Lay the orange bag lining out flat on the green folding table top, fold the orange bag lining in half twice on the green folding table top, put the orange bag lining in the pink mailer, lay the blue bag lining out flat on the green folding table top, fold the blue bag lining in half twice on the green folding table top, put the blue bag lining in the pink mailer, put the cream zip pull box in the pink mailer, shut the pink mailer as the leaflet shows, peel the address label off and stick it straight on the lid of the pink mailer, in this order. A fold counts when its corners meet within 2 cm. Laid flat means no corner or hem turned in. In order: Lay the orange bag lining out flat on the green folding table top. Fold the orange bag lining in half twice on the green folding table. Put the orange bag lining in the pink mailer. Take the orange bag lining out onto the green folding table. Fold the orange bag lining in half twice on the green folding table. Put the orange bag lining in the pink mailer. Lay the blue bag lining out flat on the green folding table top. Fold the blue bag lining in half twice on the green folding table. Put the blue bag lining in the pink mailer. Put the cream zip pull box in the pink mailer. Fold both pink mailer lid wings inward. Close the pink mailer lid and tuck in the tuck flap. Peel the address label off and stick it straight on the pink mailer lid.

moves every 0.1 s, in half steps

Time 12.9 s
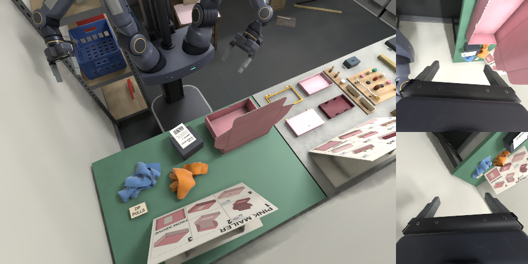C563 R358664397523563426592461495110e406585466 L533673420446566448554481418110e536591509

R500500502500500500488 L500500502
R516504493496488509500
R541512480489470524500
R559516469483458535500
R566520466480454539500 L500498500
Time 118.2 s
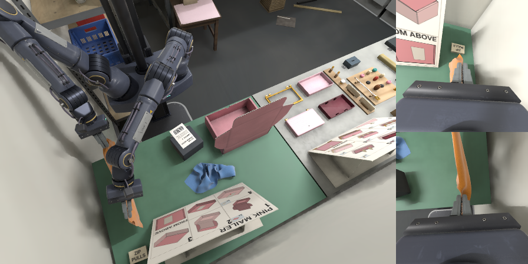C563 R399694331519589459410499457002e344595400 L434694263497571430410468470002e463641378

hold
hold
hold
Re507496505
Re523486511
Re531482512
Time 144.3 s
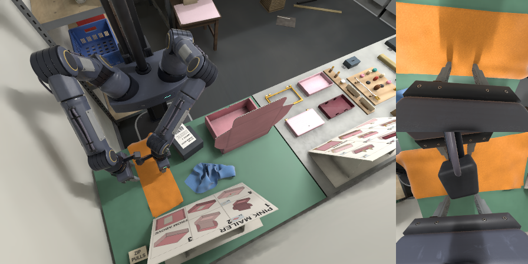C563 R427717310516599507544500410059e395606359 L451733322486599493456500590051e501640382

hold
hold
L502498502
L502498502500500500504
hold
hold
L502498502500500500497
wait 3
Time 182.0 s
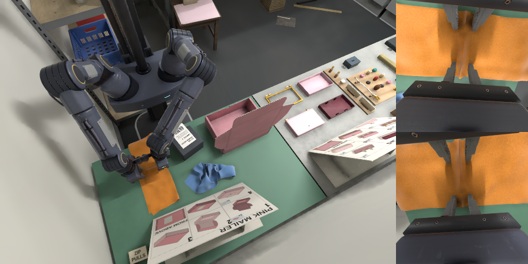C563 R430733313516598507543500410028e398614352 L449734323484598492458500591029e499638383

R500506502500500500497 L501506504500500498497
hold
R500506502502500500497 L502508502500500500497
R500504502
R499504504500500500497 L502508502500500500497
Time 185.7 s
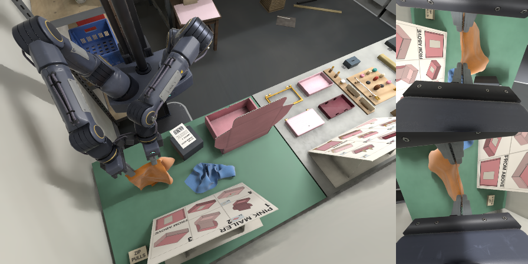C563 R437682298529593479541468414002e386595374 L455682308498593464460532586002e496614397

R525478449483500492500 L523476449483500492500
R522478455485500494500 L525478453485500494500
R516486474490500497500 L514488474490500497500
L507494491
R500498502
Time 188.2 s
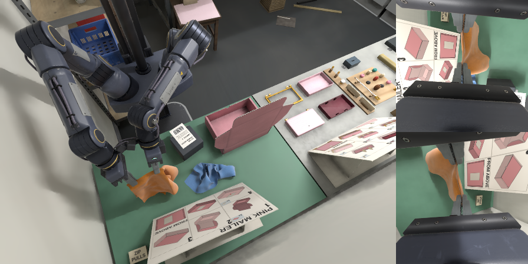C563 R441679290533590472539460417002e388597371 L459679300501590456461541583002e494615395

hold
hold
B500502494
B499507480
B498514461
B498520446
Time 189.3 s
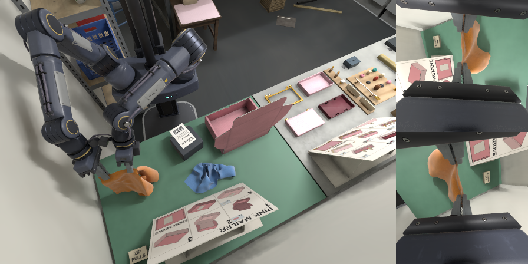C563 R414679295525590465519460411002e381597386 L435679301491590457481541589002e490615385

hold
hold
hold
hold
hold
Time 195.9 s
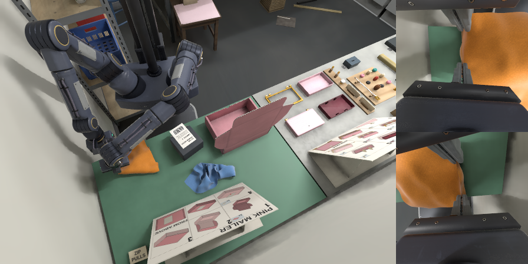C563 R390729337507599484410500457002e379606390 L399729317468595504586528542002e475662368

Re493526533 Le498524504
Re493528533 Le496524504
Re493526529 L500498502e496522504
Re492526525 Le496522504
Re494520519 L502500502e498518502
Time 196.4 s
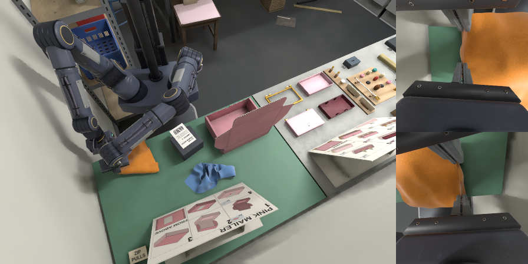C563 R390729337507599484410500456002e377613398 L399729317468595504586527542002e474668369

R502500502e495518513 Le498514502
Re499512506
hold
hold
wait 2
L500500502500500500523
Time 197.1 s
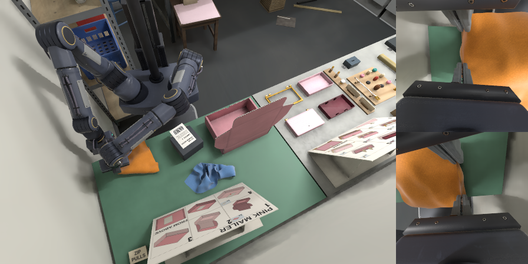C563 R390729337507599485410500457002e376615400 L399729317468595504587527542002e474669370

hold
hold
hold
hold
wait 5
L504490504
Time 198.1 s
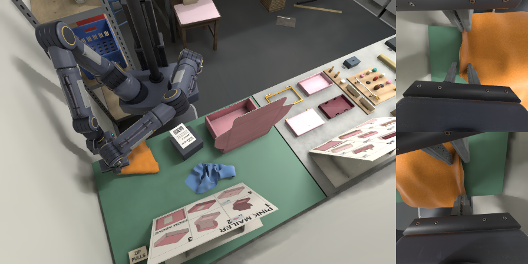C563 R390729337507599485410500457002e376615400 L399729317468595504587527542025e474670370

L507466505
L511444507498500502500
L517430510494498505500
L526434516487496509535
L536440522478492518500
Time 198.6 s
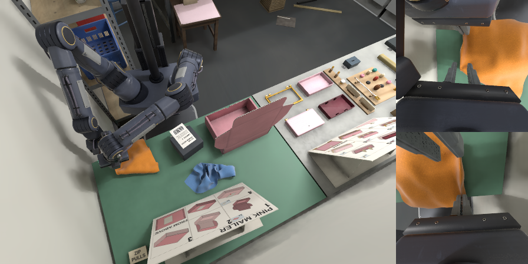C563 R390729337507599485410500457002e376615400 L402717319465594499585532542025e481661372

L545452530472488525500
L550460537469484533500e636448549
L549464545468480539500e633450565
L548470558470476543500
L543474566475474547500
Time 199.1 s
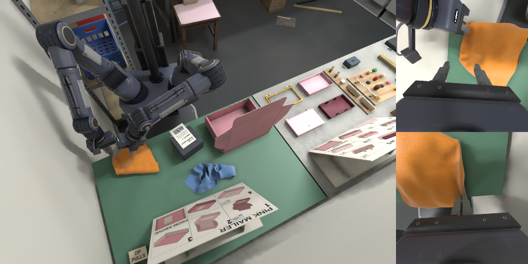C563 R390729337507599485410500456002e376615400 L414706329442575468563566541060e513645387

L532486563482476540500
L519498552491482529500
L506504540498486520500
L506506536500488516500
R500498502500500498500 L508500535500488516500
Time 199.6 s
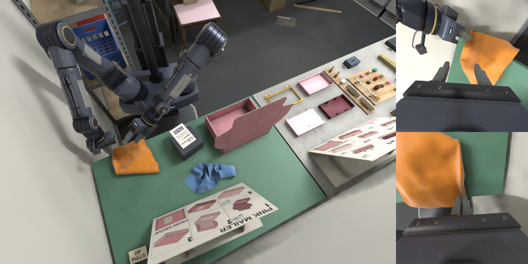C563 R390729337507599485410499457002e377615400 L419705341433556452537582543060e507624408

L510502535498484516500
L510518543498478516500
L512534555498470516500
R500500502 L514552561497466514500
L518568559495464507500
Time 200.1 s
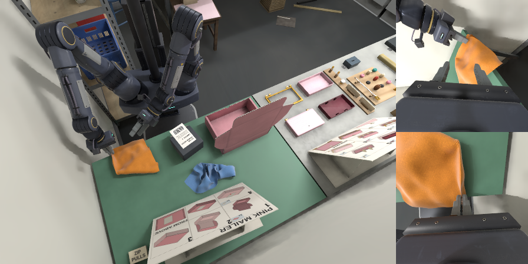C563 R390729337508599485410500456002e376616400 L422712354437545437515587547060e486617416

L521580550488468497500
L523588546481470490500
L524586538476474484500
L523578530474480482500
L518554520479488488500
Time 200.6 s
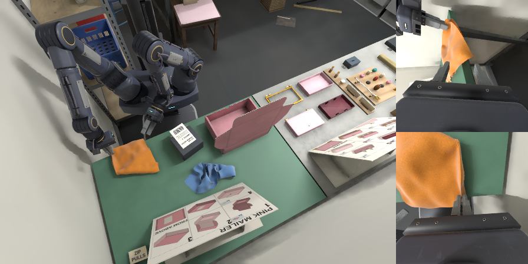C563 R390729337508599485410500457002e376616400 L427733365458537417513593535060e448634403

L511528511
hold
L500498500500500500500
hold
L500498502
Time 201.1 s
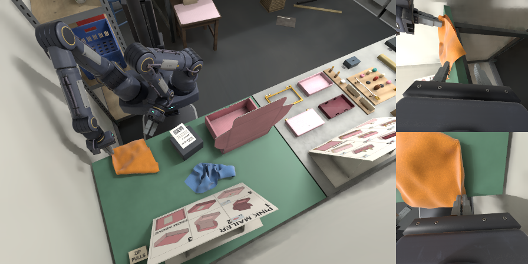C563 R390729337508598485410500456002e376616400 L429737366461534414514594531060e441641401

L496502496500500500506
L486506483
L477506472
L473504469
L473502469
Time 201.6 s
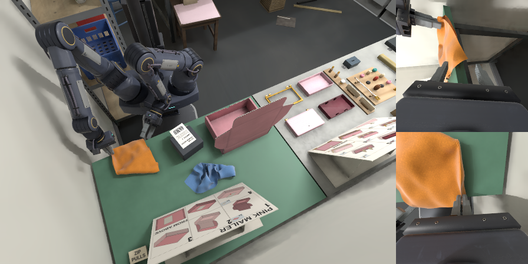C563 R390729337508598485410500456002e376616400 L424738360461534414514594531066e441641401

L473500469
L473498469
L475496472
L482492480500500500497
L491490493
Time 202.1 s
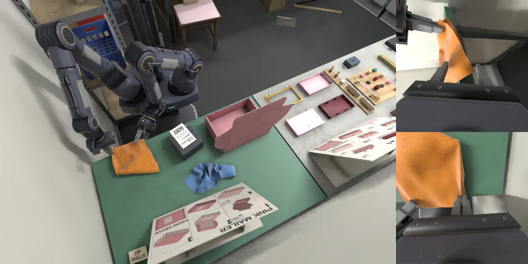C563 R390729337508598485410500456002e376616400 L418738353461534414515594531066e442639401

L496488502
L499488510
L501488510500500500497
L503488508498500500497
L502490504498500500497
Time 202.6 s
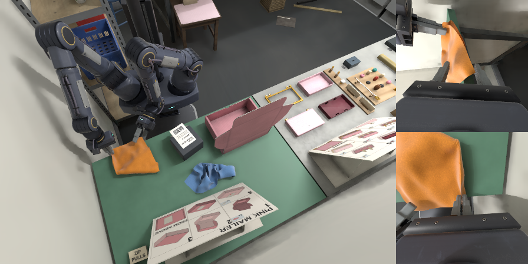C563 R390729337508598485410500456002e376616400 L417735354461534414514594531060e443637404

L502492504500500500497
L502494504500500500497
L502492504500500500497
L502494504500500500497
L502496502500500500497
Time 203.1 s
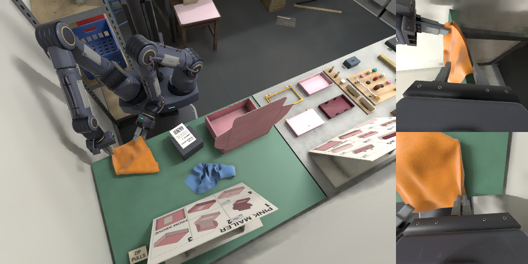C563 R390729337508598485410500456002e376616400 L417733354461534414515594531053e444635405

L502498502500500500497
L502498502500500502497
L502498502500500502497
L502500502500500500497
L500498502500500500497
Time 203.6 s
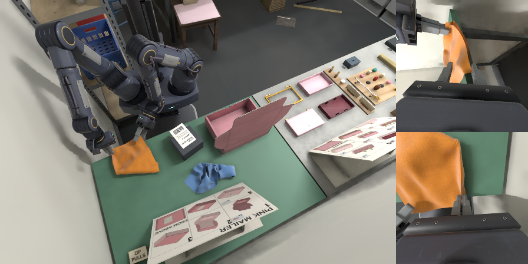C563 R390729337508598485410500456002e376616400 L418733354461534414514594531045e444635405

L500498502500500500497
L500498502498500500497
L502500502498500500497
L502500502500500500497
L502498502500500500497
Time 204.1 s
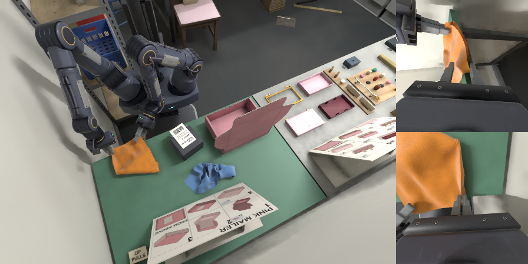C563 R390729337508598485410500456002e376616400 L418733354461534414514594531038e444635404

L500498502500500500497
L500498502500500500497
L500498502500500500497
L502498502500500500497
L502498502500500500497
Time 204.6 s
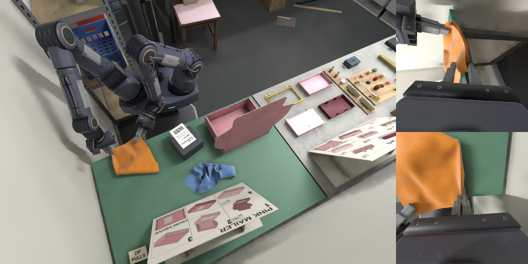C563 R390729337508598485410500456002e376616400 L417733354461534414514594531030e444635405

L502498502500500500497
L502500502500500500497
L500500502500500500497
L500498502500500500496
hold
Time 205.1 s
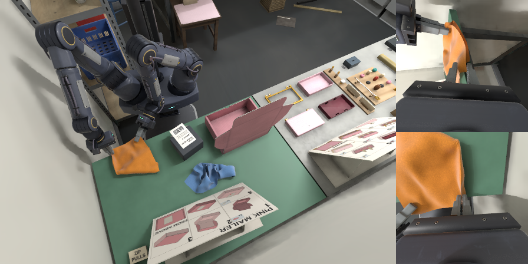C563 R390729337508598485410500456002e376616400 L417733354461534414514594531022e444635405

L501498506
L499500510
L495500513
L493498513
L493498513
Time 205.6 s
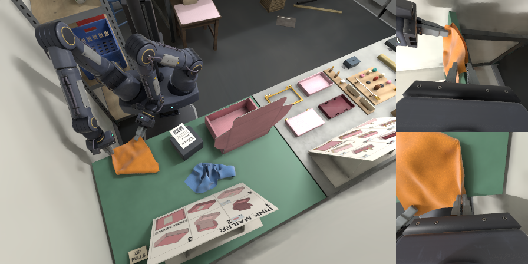C563 R390729337508598485410500456002e376616400 L417733356461535415515594531022e443635406

L495498513
L497500510
hold
hold
hold
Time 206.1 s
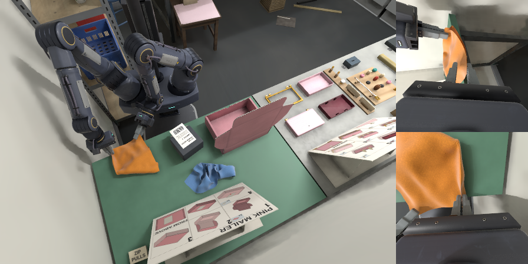C563 R390729337508598485410500456002e376616400 L416733358461534415515594531022e442635407

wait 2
L502498502498500500497
L502500504
L500502504
L500502504
L502502502500500500497
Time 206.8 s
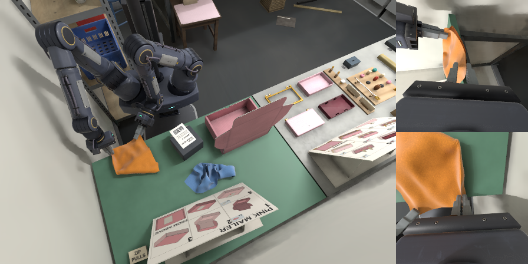C563 R390729337508598485410500456002e376616400 L416734358461534414514594531016e441636407

L502502502
L502502502500500500497
L502502504
L502502504500500500497
R500498502500500500528
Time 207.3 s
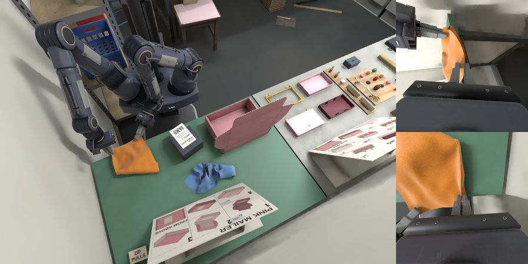C563 R390729337508598485410500456002e376616400 L416735358461534414515594531010e440637406

L500500502500500502497
hold
R502498502 L502500502500500500497
hold
hold
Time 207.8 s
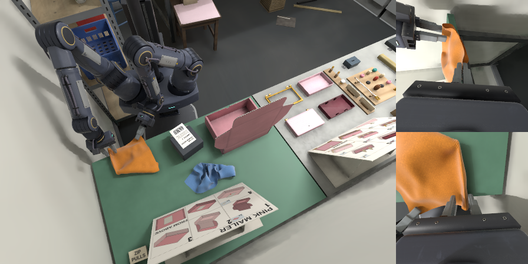C563 R390729337508599485410500456030e376616400 L416735358461534414514594531002e440637406

L500498502
hold
L500498502500500500507
hold
R502496502
R502486504
R504474504
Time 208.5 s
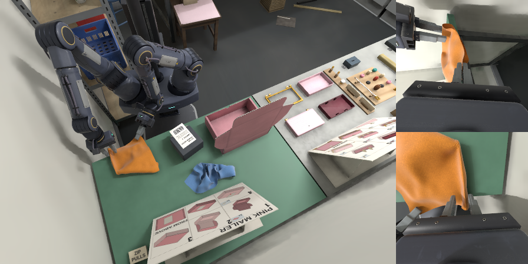C563 R390729337508599485410500457030e376615401 L416735358461534415515594531002e440637406

R509458505
R511446505
R511444507
R509454505
R504474504
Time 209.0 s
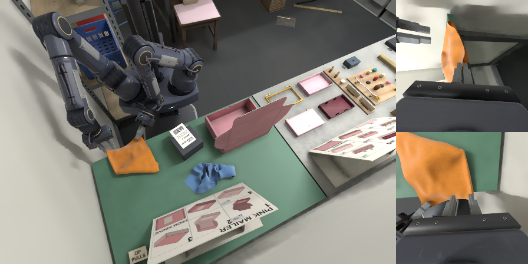C563 R392717338508598484410500456030e372613409 L416735358461534415515594531002e440637406

hold
R502498502
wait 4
R502498502
hold
hold
R502494504 L502496502
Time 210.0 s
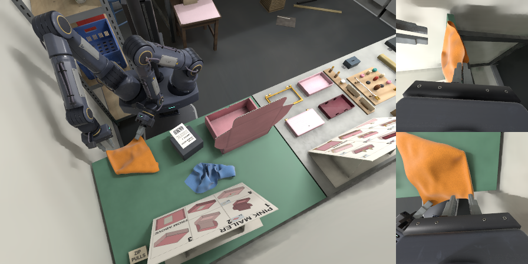C563 R392716338508599485410500456030e371613410 L416735358461534415515594531002e440637406

R502484504e502486502 L502486502e500488496
R502470502e504470500 L502470502e500474496
R500458502e504458500 L500456502e500460498
R500448502e498456504 L500448502e504450504
R502444502e497456506 L500444502e507446505
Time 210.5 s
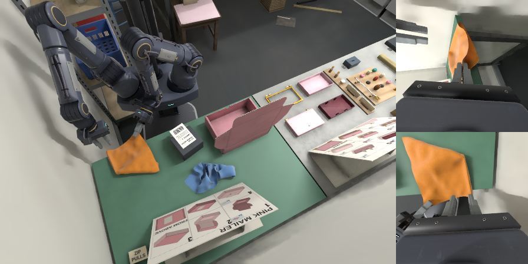C563 R392706338508598485410500457030e371606410 L416725358461534414514594531002e441629406

R502448502e498456502 L502448504e504452504
R502456502e500458500 L502456502e500458500
R502456502e500458500 L502458502e498460498
R502458502e500458500 L500458502e498460498
R500456504e500456500 L502456502e500458500
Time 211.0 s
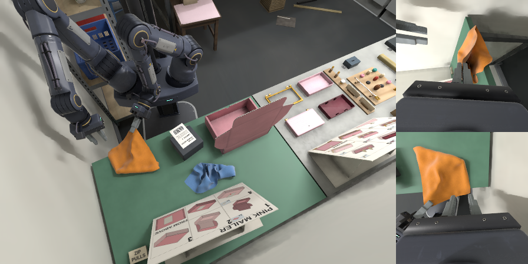C563 R392694338508598485410500456030e371595411 L416714358461534415515594531002e442617407

R500454504e500456500 L502454502e500456500
R502458502e502456500 L502458502e498460498
R502456502e502456500 L500456502e500460498
R500460502e504456498 L500458502e498462496
R502468504e505458493 L502468504e491472491
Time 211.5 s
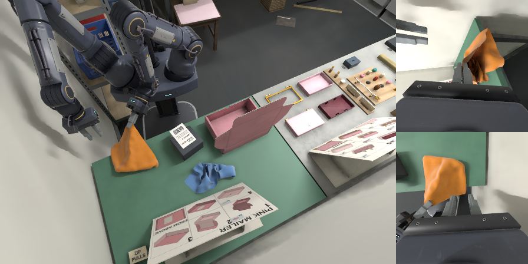C563 R392683338508598485410500456030e371583411 L416703358461534414515594531002e442606407

R502484502e505474493 L502484504
hold
hold
hold
hold
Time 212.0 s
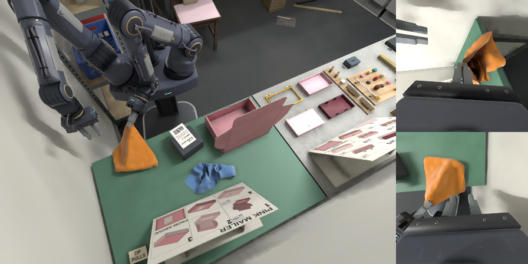C563 R392683338508599485410500456030e372580410 L416702358461534415515594531002e441604406

hold
hold
L506476501514504517500
L512452501529508531500
L516436502542510538500
L515428507546512536500
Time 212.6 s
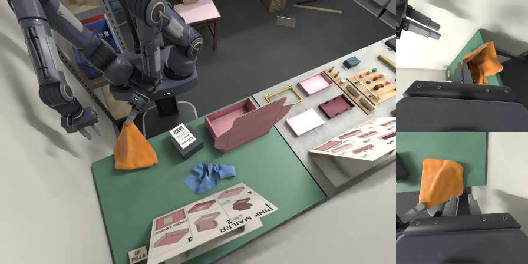C563 R392683338508599485410500456030e372580410 L418693358449542425497586551002e460593406

L511420511549510529500
L507414513553508523500
L504408516554502517500
L504400516555498511500
L502394518553490503500
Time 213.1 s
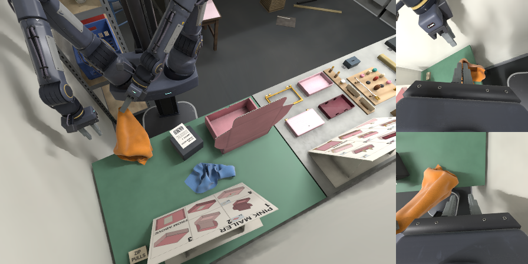C563 R392683338508599485410500456030e372580410 L419669361439562451486553584002e499582425

R500498502 L500390518552482497500
L492388525546472495500
L490390525539462492500
L492398521529454491500
L496406519519448492500
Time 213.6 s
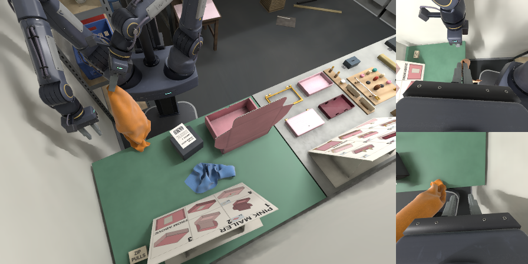C563 R392682338508599485410500456030e372580410 L419642366457581459460524588002e502579440

L500420516512444495500
L506432518508442499500
L512446519509440505500
L522458520511440509500
L530470523516438515500
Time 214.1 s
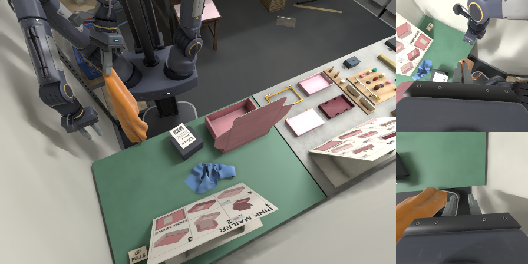C563 R392682338508599485410500456030e372580410 L422627370479584450420514558002e498578444

L539478524520438520500
L541486526520440522500
L543488526520440522500
L541490526520442522500
L541488526522440524500
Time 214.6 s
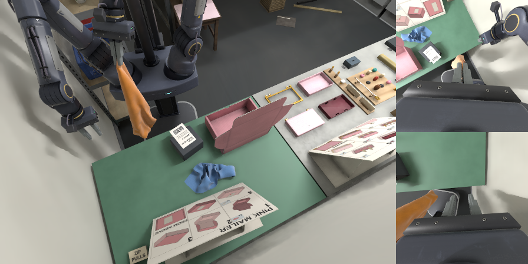C563 R392682338508599485410500456030e372580410 L432624376487590458401490508002e502578448

L541488526522440524500
L543488526520440522500
L541490528520440522500
L541488528522440522500
L541488526522440522500
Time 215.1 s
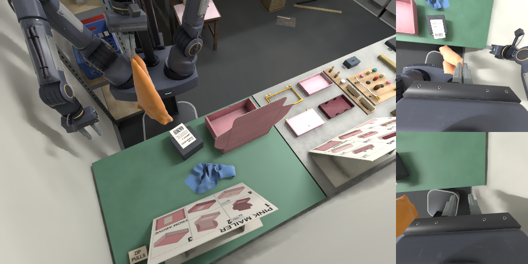C563 R392682338508599485410500456030e372580410 L443621382488594469416474453002e507580451

L539488526520440522500
L537488526520442522500
L532490523518450518500
L521492514511468513500
hold
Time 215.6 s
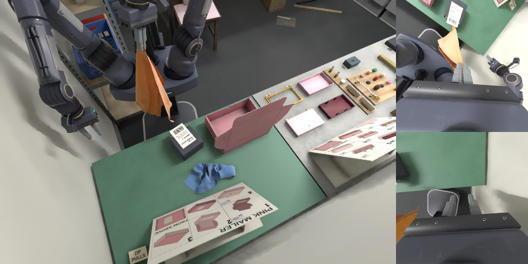C563 R392682338508599485410500456030e372580410 L451619387484596477446472421002e513582455

L500498504500498500500
hold
hold
hold
hold
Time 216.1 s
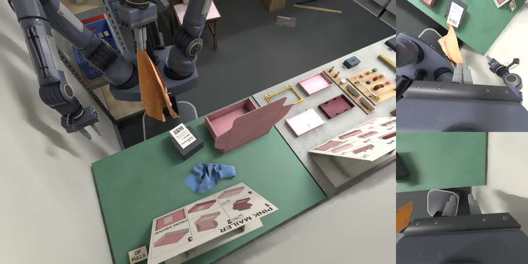C563 R392682338508599485410500456030e372580410 L451619387484596477446472421002e513582455

hold
L498500504
hold
hold
hold
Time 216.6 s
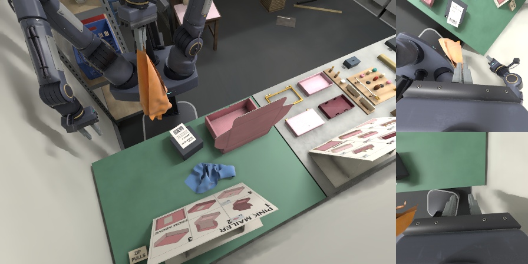C563 R392682338508599485410500456030e372580410 L450619387484596477446472421002e513582455

hold
hold
hold
hold
hold
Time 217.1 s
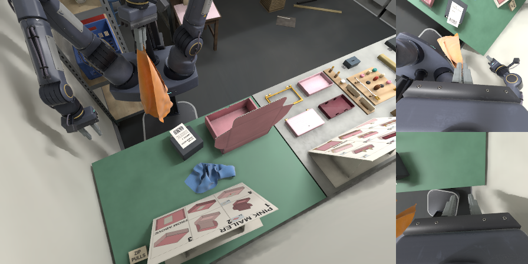C563 R392682338508599485410500456030e372580410 L451619387484596477446472421002e513582455

hold
hold
hold
hold
hold
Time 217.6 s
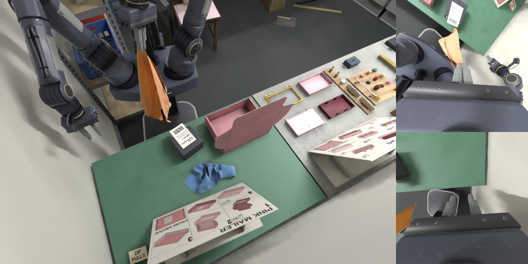C563 R392682338508599485410500456030e372580410 L451619387484596477446472421002e513582455

hold
hold
hold
hold
hold
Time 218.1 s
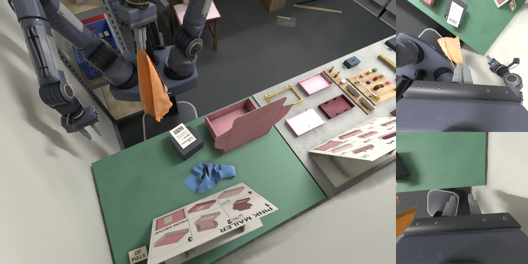C563 R392682338508599485410500456030e372580410 L451619387484596477446472421002e513582455

hold
hold
hold
hold
hold
